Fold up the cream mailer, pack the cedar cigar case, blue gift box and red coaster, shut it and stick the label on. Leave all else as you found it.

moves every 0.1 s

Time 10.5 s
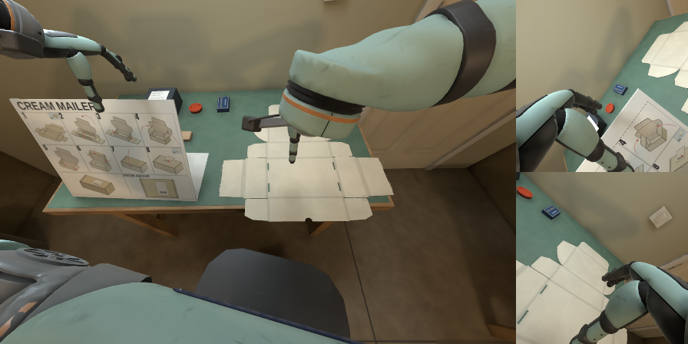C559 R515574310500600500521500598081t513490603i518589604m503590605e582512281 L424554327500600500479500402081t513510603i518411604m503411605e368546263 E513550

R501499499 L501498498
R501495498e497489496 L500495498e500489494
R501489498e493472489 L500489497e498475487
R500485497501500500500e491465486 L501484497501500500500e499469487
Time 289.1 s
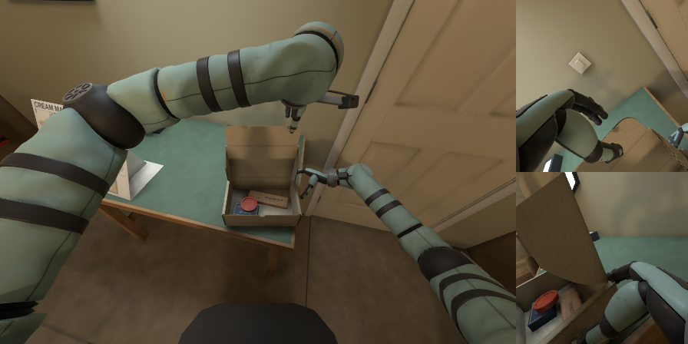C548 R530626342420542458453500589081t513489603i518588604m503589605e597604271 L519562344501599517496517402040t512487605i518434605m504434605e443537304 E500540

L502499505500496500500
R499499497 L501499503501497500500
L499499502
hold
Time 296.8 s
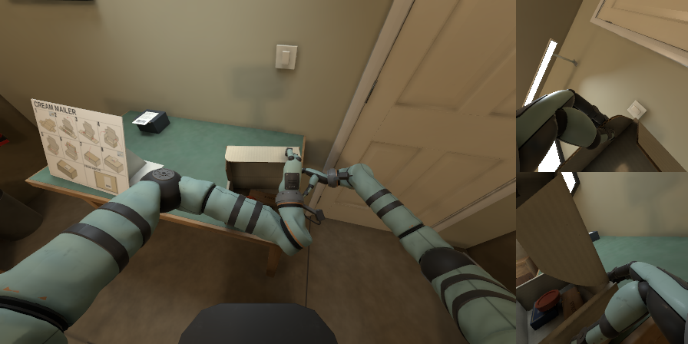C548 R530626342420542458453500588081t513489603i517586605m503590605e597604270 L520585337501529596501596471000t513466604i518456606m505455605e448577301 E500540

hold
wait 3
L499505500t504474487i497521490
L499507499497499501500t501487495i499510496m499505497
L499509499t500501500i499500500m500501500
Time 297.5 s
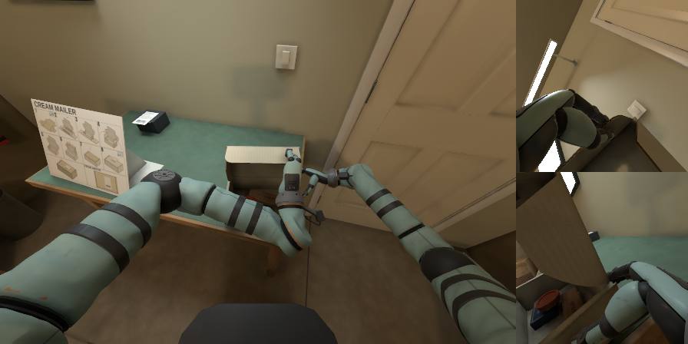C548 R530626342420542458453500588081t513489603i517586605m503590605e598604270 L520586336500529596500596471000t513466604i519455606m505454606e448577301 E500540

L499511499i500499500m500499500
L499512499497499501500t500502500i499500500
Ri501489502 L499511499497499501500t500501499i500500499m500501498
L499511500496500501500t500502499i500500498m501500498
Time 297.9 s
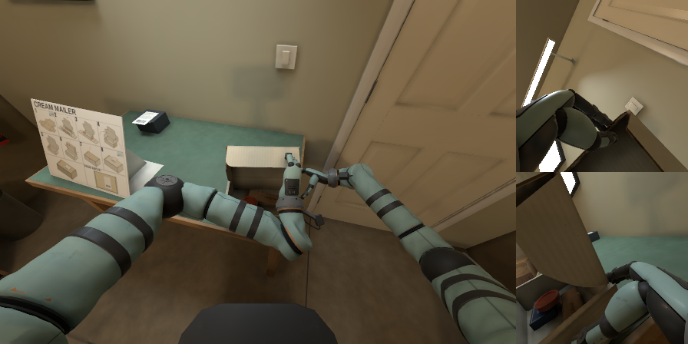C548 R530626342420542458453500588081t513489603i518584605m503590605e598604270 L520590335499531595500595469010t513471605i518449608m505448607e449580299 E500540

L499511500t500507499i500493498m500495498
L498512500497500500500t500514499i499487496m499490498
Ri500491502 L499512501496499500500t500520499i499482495m499486497
L499511502t500516500i498482494m498485496
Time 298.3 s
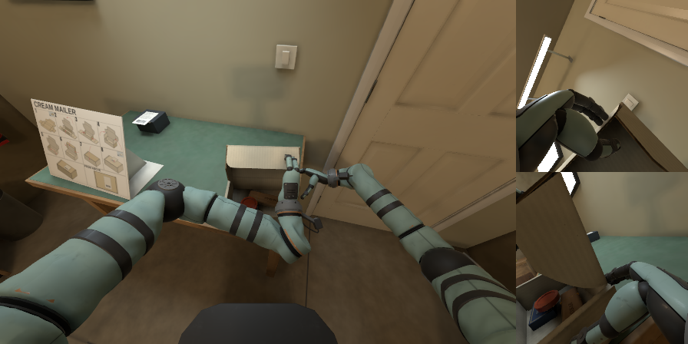C548 R530626342420542458453500588081t513489603i518581606m503590605e597604270 L520595335499534594500594466038t513484604i518434604m505433605e449583299 E500540

L498510502497500501500t500509501i499486496m498489497
L498509501497500500500t500503501
Ri500495500 L498508502497500500500i500499500m498500500
Ri500496500 L498508503497500500500t500499500i500503502m499504501
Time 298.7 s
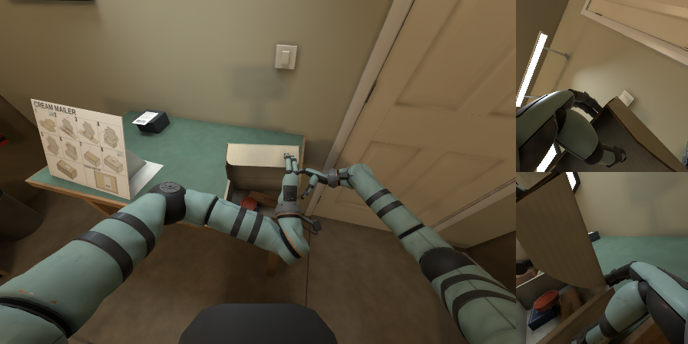C548 R530626342420542458453500588081t513489603i518580607m503590605e597604270 L520598335500536593500593464062t513493605i517419600m503417602e448584298 E500540

Ri500497500 L498508503i500506503
L498507503497499500500i500509504m499510502
L498505503496499500500i500514504m499513502
Ri500495501 L498499500493500501500i500518504m500517502
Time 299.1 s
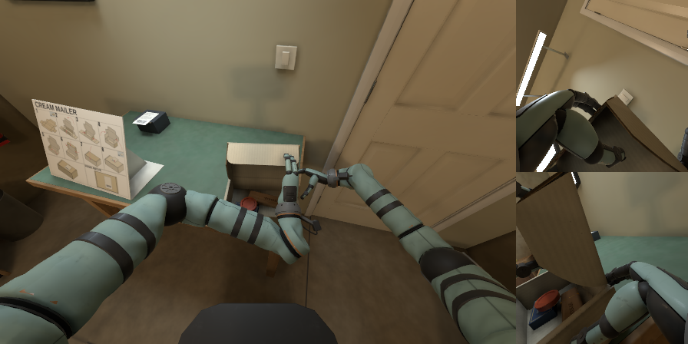C548 R530626342420542458453500588081t513489603i518581606m503590605e597604271 L520599336500537593500593463065t513492605i517415602m503414603e449585298 E500540

L498493498489500501500i501521503m500520501
Ri500494501 L498488496487499500500i501521502m500522500
Ri500493501 L498485496486499500500i500518500m500520499e497493503
L499483498485500500500i500513500m501515499
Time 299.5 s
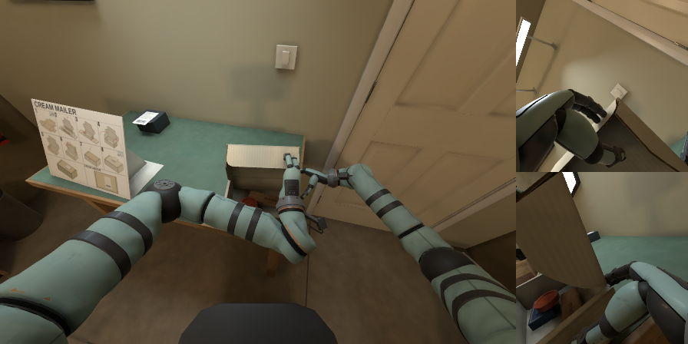C548 R530626342420542457453500588081t513489603i518580606m503590605e597604271 L519594333499552586500586448047t513492604i518433606m503433605e447582299 E500540

L499481500485500500500
L499479501484499500500i500502500m501503500
Ri499495501 L499477503482499500500i500498500m500498500e502491503
L500475504480500500500i500496500m500495501e503488504
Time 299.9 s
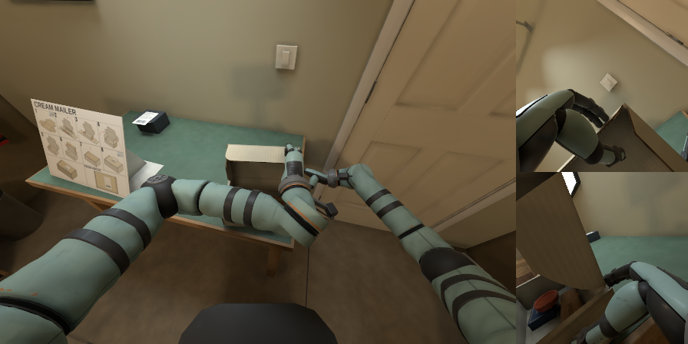C548 R530626342420542457453500588081t513489603i518577607m503590605e597604270 L519586334499571570500570429040t513492605i518439605m504439604e447580300 E500540

L499475505478500500500i500494500m500492501e506489503
Ri500499500 L499476506477500500500i500493500m500493501e508487503
Ri500501499 L499477506477500500500i500494500m500495500e507477506
Ri500502499 L499479506478500500500i500496500m500497500e504466509
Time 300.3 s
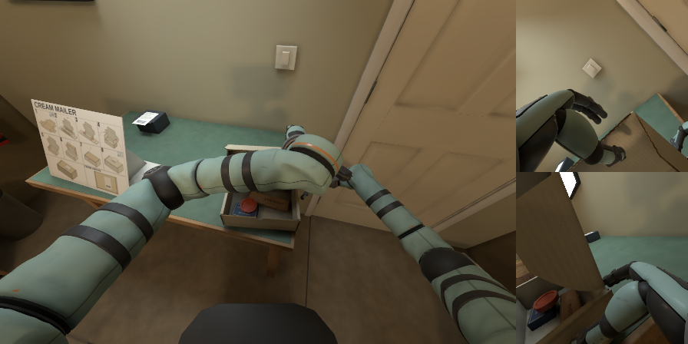C548 R530626342420542457453500588081t513489603i517576607m503590605e597604270 L520577336499591541500541409048t513492605i518432605m503431606e450573302 E500540

Ri500501500 L499481507478500500500e501461509
Ri500508499 L499487513477500500500e501467505
Ri500510498 L498494520477500500500e503474502
Ri501509498 L498499521480500499500e506483501
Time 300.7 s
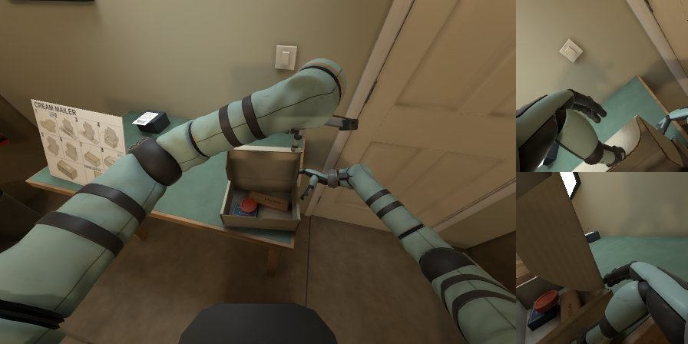C548 R530626342420542457453500588081t513489603i517584606m503590605e597604270 L519572341498600507501507400050t513492604i518430605m503429605e451558304 E500540

L499501517485500499500e507489500
Ri500503499 L499500509492500499500e505493500
hold
L498499499501500500500
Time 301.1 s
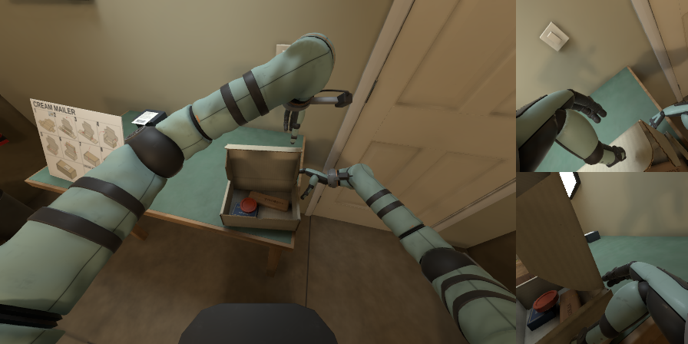C548 R529626341420542457453500588081t513489603i518589604m503590605e597604270 L520572346500600492501492400050t513492604i518430605m503429605e453554304 E500540

hold
hold
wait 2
L499499498
hold
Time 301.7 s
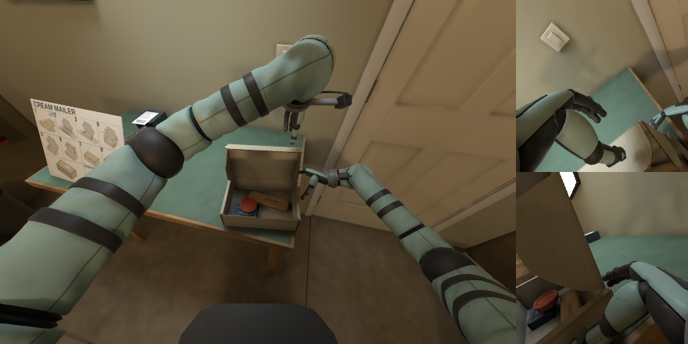C548 R530626341420542457453500588081t513489603i518590604m503590605e597604270 L519573346499600493501493400050t513492604i518430605m503429605e453554304 E500540

hold
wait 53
R500499493500503500500 L500504495501504500500
R501499487500506500500 L500510490502506499500
R501499488500505500500 L500512484502505499500
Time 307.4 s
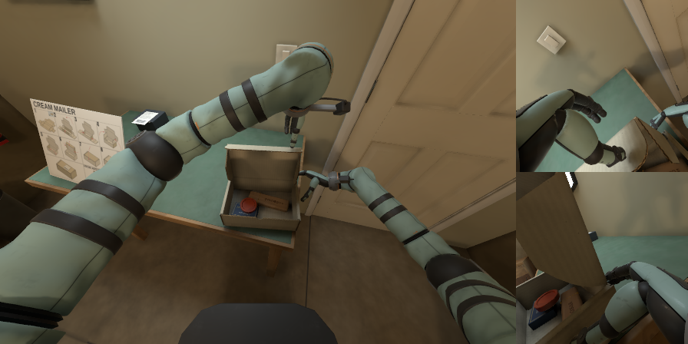C548 R530626339418542461457500590081t513489603i518590604m503590605e600605266 L520575344500600495496495400050t513492604i518430605m503429605e451557304 E500540

R501499492500503500500 L499513480501504500500
L497513479
L497513479
Ri500498501 L497514478500500500500t499501500
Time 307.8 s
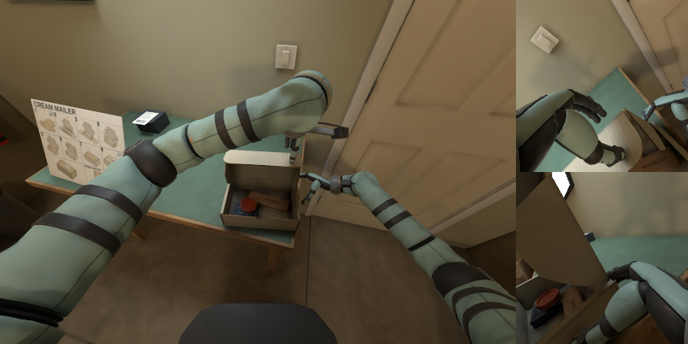C548 R530626337417542463459500591081t513489603i518590604m503590605e601606264 L520582336499600496492496400049t513491604i518430605m503429605e448561304 E500540

L497513478501501500500
Ri500499500 L498514478502502500500
L498515478504503500500e495516497
L498514481508503499500
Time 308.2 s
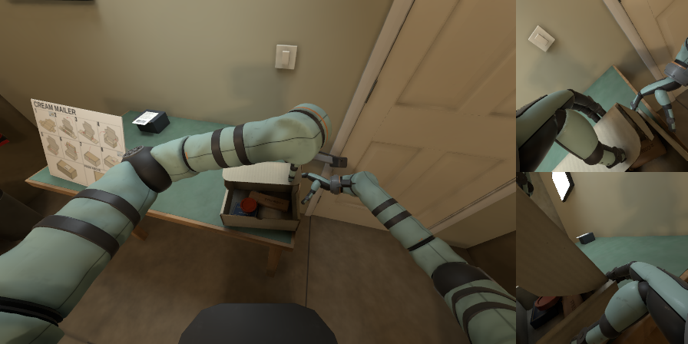C548 R530626338417542463459500591081t513489603i517589604m503590605e601606264 L519588327500600500490500401052t513493604i518429605m503429605e445566304 E500540

L498513483512503498500
L499513484514503498500
R499498499 L499512486516502498500t499498500
L499512487516502498500
